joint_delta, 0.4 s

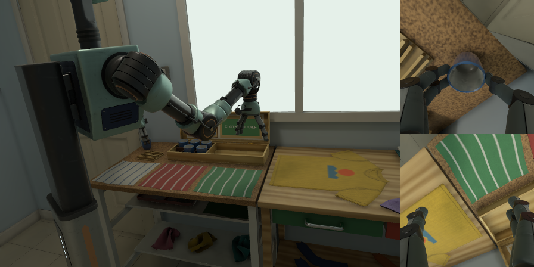R joints 44 -14 71 -11 -116 -85, 607 -129 205, 0 0 -100, 0 100 0, 126, tips 0 -75 146, 12 74 147, -12 74 147. L joints 27 47 46 47 -80 -145, 485 635 59, 11 -5 -99, 40 92 0, 51, tips 0 34 145, 12 -35 147, -12 -33 147. Torso joints 784. Base. Camera -257 -913 599, 57 76 -30, 77 -62 -10

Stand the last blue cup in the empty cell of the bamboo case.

R499500501500500500500 L470517566521473538485t500484496i500513497m500513497 B500500500
